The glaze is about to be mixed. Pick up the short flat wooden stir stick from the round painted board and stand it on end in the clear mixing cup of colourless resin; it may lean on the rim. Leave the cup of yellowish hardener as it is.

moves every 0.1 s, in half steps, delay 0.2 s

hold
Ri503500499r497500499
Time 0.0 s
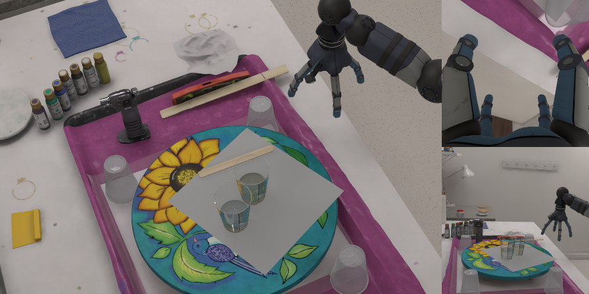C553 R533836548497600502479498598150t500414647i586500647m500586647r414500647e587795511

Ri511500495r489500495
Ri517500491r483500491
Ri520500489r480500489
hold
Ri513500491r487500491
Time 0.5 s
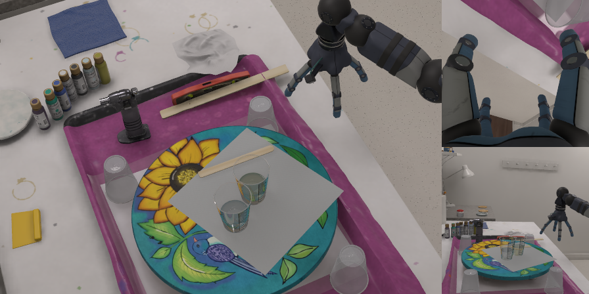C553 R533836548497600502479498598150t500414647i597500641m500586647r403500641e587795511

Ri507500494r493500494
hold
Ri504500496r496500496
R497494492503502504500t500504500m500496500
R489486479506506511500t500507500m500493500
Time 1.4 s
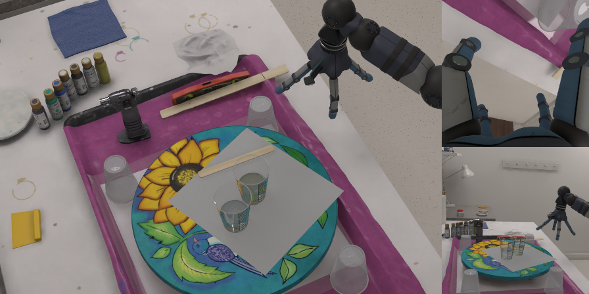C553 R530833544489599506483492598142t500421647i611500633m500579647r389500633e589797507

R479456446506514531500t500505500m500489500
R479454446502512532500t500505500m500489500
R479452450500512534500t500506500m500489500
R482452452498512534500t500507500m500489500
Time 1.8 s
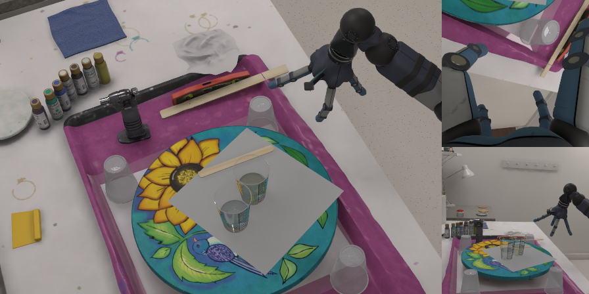C553 R525824533468594515497483598119t500431647i611500633m500566647r389500633e595802499

R482454452496510533500t500508500m500489500
R480454454494508533500t500508500m500489500
R482456458492508531500t500508500m500488497
R485460464492506529500t500508500m500488493
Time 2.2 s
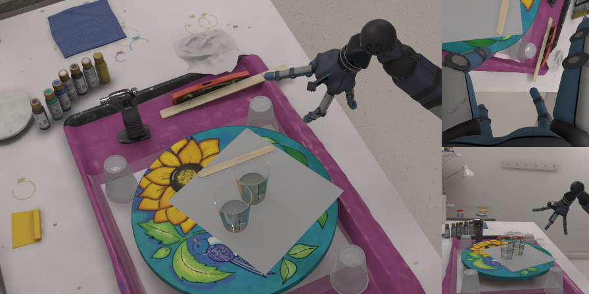C553 R520813522447583519510484598098t500439647i611500633m500553647r389500633e601804493

R486466470493504525500t500507499m500488489
R491472477494504519500t500508499m500489488
R494482485497502510500t500509497m500490492
R497494494499500504500t500511494m500490496
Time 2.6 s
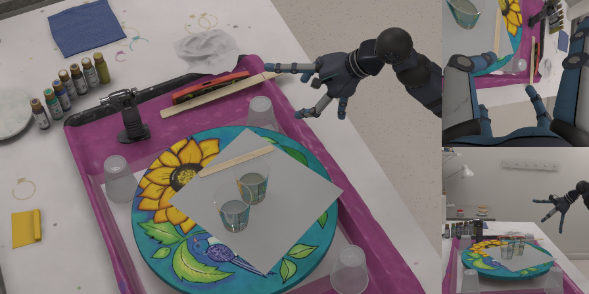C553 R516803514431570518518493598074t500449647i611500633m500538641r389500633e605806490

Rt500511491m500491499
Rt500511489
Rt500510492
Rt500509495
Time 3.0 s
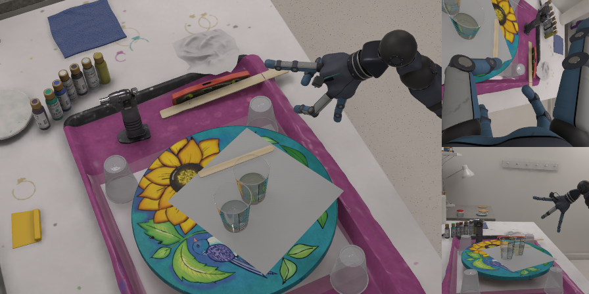C553 R515801512428567517519495598049t500461641i611500633m500527633r389500633e606806490

Rt500507498
Rt500506500
Rt500496502i504500497m500495498r496500497
Rt500500501m500500499
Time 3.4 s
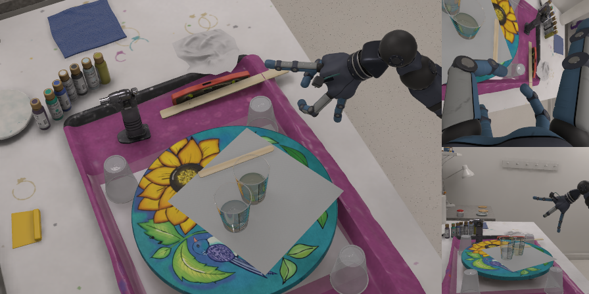C553 R515801512428567517519495598034t500473633i611500633m500523633r389500633e606806490

Rt500503499m500501500 B501494507
Ri502500498m500502501r498500498 B503484519
B505472534
Rt500501500 B507461547
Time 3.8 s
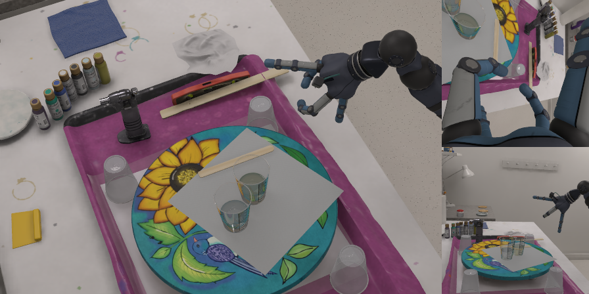C553 R514801511428567517518495598032t500474634i614500630m500522632r386500630e606806490

B509452557
B511445565
B512441570
B512440572
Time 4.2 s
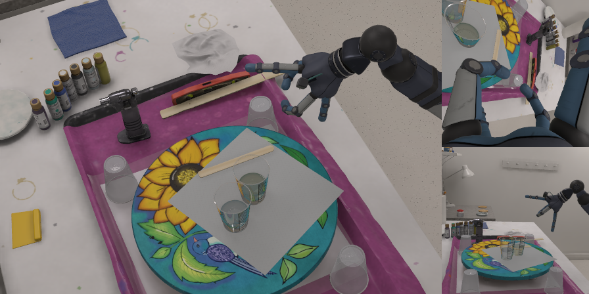C553 R503801510426567507505495600030t500477633i614500629m500523633r386500629e596806501

B512442570
B511446566
B510453558
B508462547
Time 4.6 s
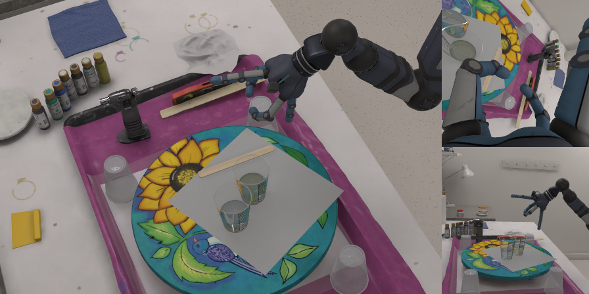C553 R485801505426567491484495599030t500477633i615500629m500523633r385500629e578806517

B505472534
B503483521
hold
hold
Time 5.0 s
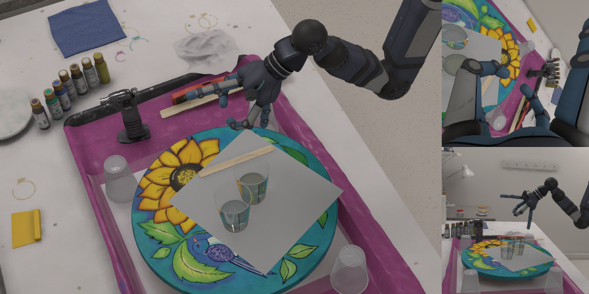C553 R473801499429567480469495595030t500477633i615500629m500523633r385500629e564806524

R503500499
hold
hold
R494514498504500491500
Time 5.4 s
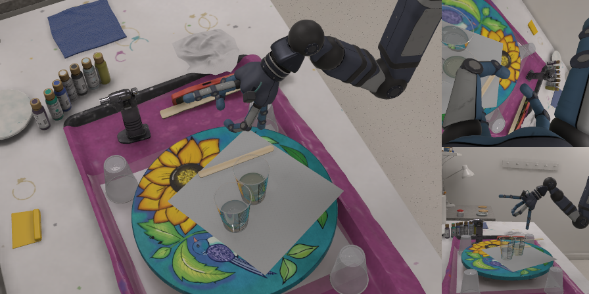C553 R472801498429567479468495595030t500477633i615500629m500523633r385500629e562806524

R486530497506500481500
R479540493507500473500
R477548493509500467500
R475552492512500466500
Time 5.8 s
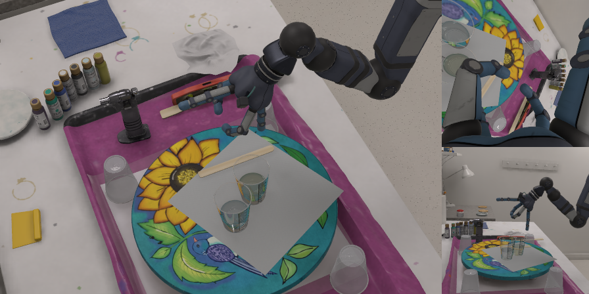C553 R470806498436574481467496594030t500477633i615500629m500523633r385500629e559805523

R475554492510500465500
R475554492510500465500
R473554491511500463500
R473554491511500463500
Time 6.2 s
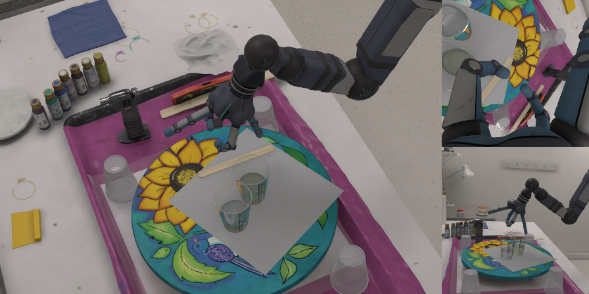C553 R466818496458590487466497594030t500477633i615500629m500523633r385500629e547801520

R475554492510500465500
R477552493511500468500
R479546493510500472500
R484536496507500477500
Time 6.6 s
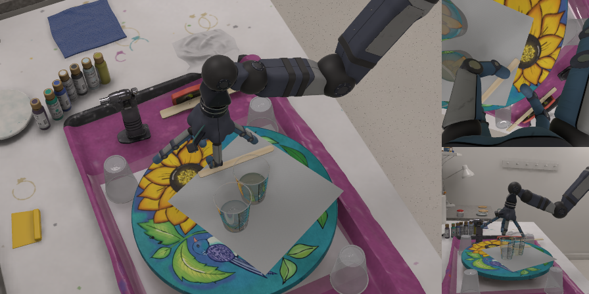C553 R461830494484599495466499594030t500477633i615500629m500523633r385500629e533793516

R490528498505500483500
R494516498502500490500
hold
hold
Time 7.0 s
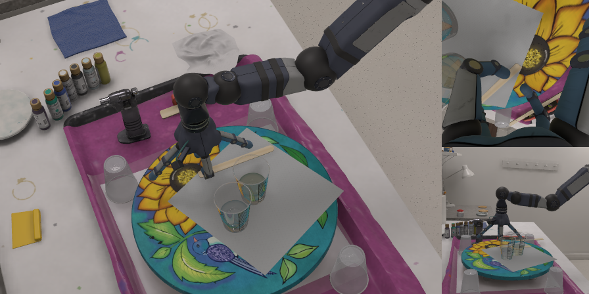C553 R458838494500600500466500594030t500477633i615500629m500523633r385500629e522783513

hold
R502514505500498500500
R505526509500496500500
R505532509
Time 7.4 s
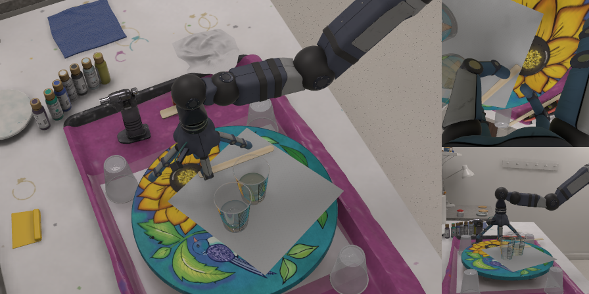C553 R458838494500600500465500594030t500477633i615500629m500523633r385500629e521782512

R502532505
R501530503
R502526501
R500520500
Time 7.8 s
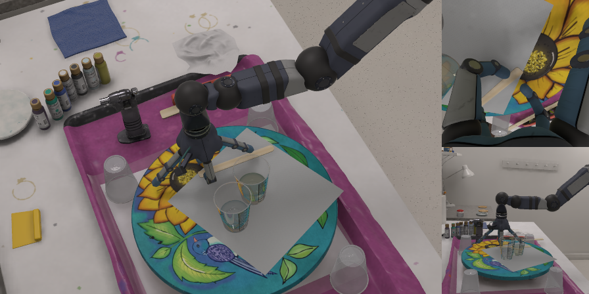C553 R459845495500600500464500593030t500477633i615500629m500523633r385500629e523784513

R500514500
R500508500
R500506500
hold
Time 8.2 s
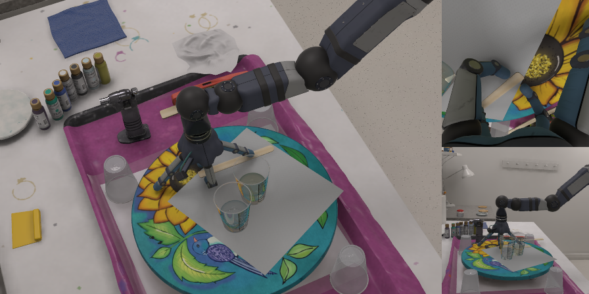C553 R459849495500600500464500593030t500477632i615500629m500523633r385500629e523784513

hold
Rt500501500m500498500
Rt500504500m500495500
hold
Rt500504501m500495501
Rt500504501m500495501
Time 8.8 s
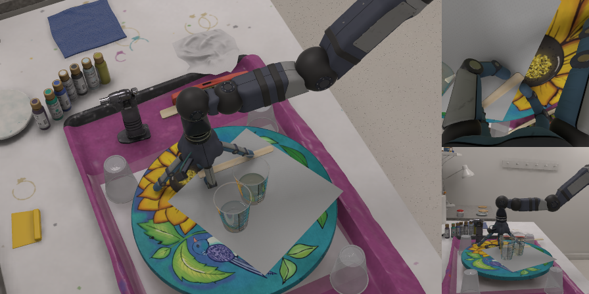C553 R459849495500600500464500593025t500479632i615500629m500520632r385500629e523784513

hold
Rt500504500m500495500
Rt500504500m500495500
Rt500504500m500495500
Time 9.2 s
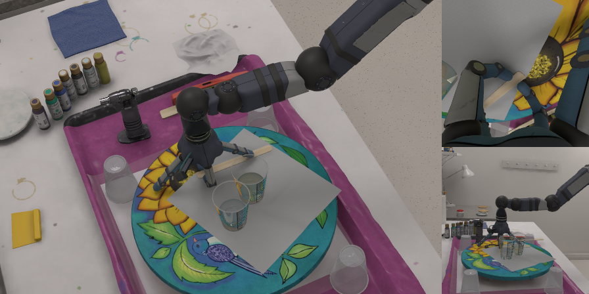C553 R458849495500600500464500593016t500483632i615500629m500515633r385500629e523784513

Rt500501500m500498499
Rt500504498i496500504m500494496r504500504
Rt500504497i494500505m500493495r506500505
Ri494500505m500493496r506500505
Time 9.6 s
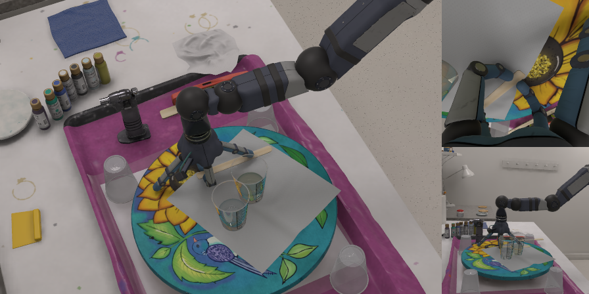C553 R458849495500600500464500593013t500484633i615500629m500514633r385500629e523784513

Ri494500505r506500505
R501502503i494500505r506500505
R501496503
R502492501
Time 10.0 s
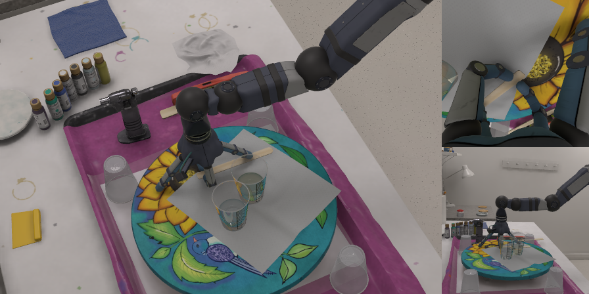C553 R459849495500600500464500593013t500484633i609500634m500514633r389500632e523784513

R502486501i496500503r506500505
R500480500
R500476500
R500472500
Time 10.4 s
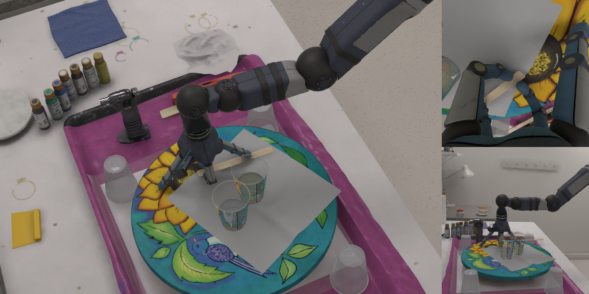C553 R459847495500600500464500593013t500484633i604500638m500513633r394500637e523784514

R500470500
R498470499
R500482500
hold
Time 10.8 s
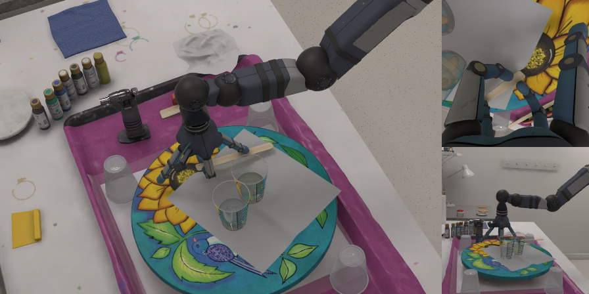C553 R459840495500600500464500593013t500484633i604500638m500513633r398500639e523784514

hold
hold
R499478491498496510500
R499452482494494519500
R502432475492494525500
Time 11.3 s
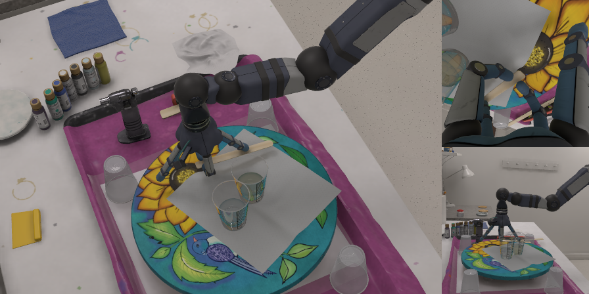C553 R459839495500600500464500593013t500484633i604500638m500513633r398500639e523784513

R501414472490494530500
R502406468489492532500
R502404468489492532500
R500402468489490532500
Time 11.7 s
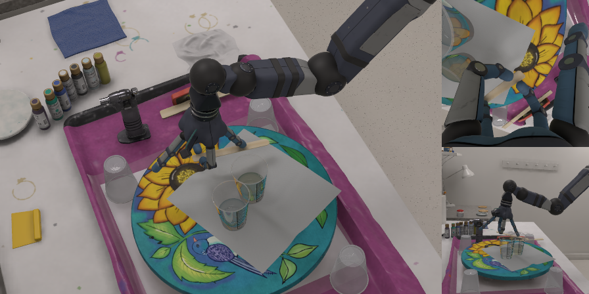C553 R458824490481598494460498592013t500484633i604500638m500513633r398500639e529789513

R503404467490490530500
R503408460487492531500
R505414457484492533500
R506430455486494529500
